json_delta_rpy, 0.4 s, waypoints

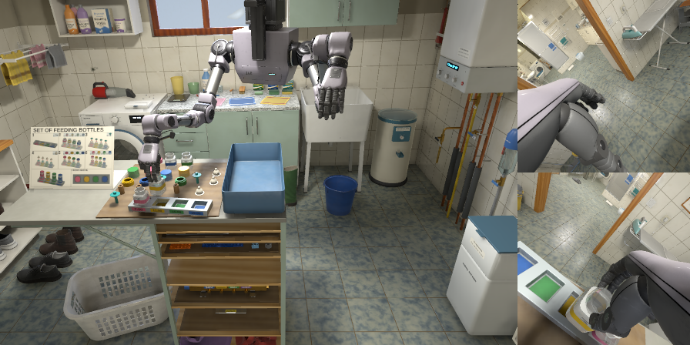R 681 -258 152, 0 0 -100, 96 30 0, 37, tips 15 21 124, 23 72 125, 5 72 125, -12 42 56, -28 40 51. L 593 425 471, 0 0 -100, -100 0 0, 96, tips 15 12 123, 26 -105 124, 5 -106 125, -16 -106 122, -40 -102 103. Base. Camera 1752 629 851, -82 -33 -47, -35 94 -3

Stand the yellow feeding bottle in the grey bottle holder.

{"right": {"position": {"x": 12.7, "y": 12.5, "z": -30.1}, "rotation": {"roll": 0.1, "pitch": -0.2, "yaw": 3.7}, "grip": 0.23, "thumb": {"thumb_x": 1.4, "thumb_y": 17.2, "thumb_z": -3.8}, "index": {"index_x": -1.0, "index_y": -9.0, "index_z": -1.7}, "middle": {"middle_x": 0.0, "middle_y": -9.2, "middle_z": -2.7}, "ring": {"ring_x": 0.2, "ring_y": -0.8, "ring_z": 0.5}, "little": {"little_x": 0.3, "little_y": -0.3, "little_z": 0.8}}, "left": {"position": {"x": -0.4, "y": -0.5, "z": -0.6}, "rotation": {"roll": -0.1, "pitch": 0.0, "yaw": 0.0}}, "base": {"forward": 0.1, "left": 0.0, "turn_left": 0.0}}
